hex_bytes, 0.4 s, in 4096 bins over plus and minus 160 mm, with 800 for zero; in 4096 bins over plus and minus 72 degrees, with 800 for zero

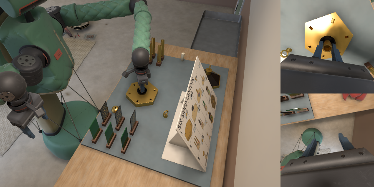R -393 644 422, 0 100 0, -30 0 -96, 72. L -21 844 782, 0 100 0, -17 0 99, 28. Base. Camera 918, -3 75 66, 100 3 0

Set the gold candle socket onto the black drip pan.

80080080080080080057D800800800801802D12FF8800800800
